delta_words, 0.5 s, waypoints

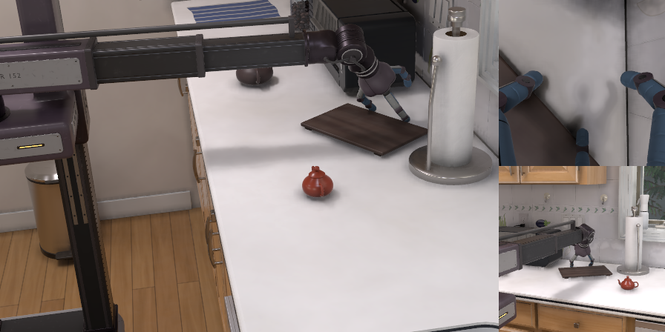R 308 779 1905, 48 77 42, 86 -32 -40, 103, tips 0 -60 147, 51 30 147, -51 30 147. Camera 819, -3 44 90, 100 6 0

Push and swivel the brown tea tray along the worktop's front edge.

R left 109 near 65 cw 15 open 2t500500500i500500500m497499499
